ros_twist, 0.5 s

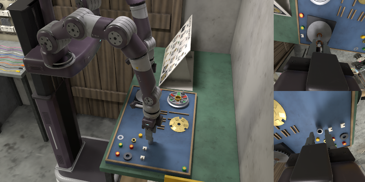R 470 -273 931, 0 -1 -100, -17 -99 1, 37. L 397 -1 993, 0 0 -100, 1 -100 0, 23. Base. Camera 601 -1057 1849, -18 74 -65, 98 22 -2

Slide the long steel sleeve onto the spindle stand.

right_twist: {linear: {x: 0.000, y: 0.000, z: 0.000}, angular: {x: 0.00, y: 0.00, z: 0.00}}
right_gripper: {position: 0.037}
left_twist: {linear: {x: 0.002, y: 0.000, z: -0.025}, angular: {x: 0.00, y: 0.00, z: 0.00}}
left_gripper: {position: 0.015}
cmd_vel: {linear: {x: 0.000, y: 0.000}, angular: {z: 0.000}}
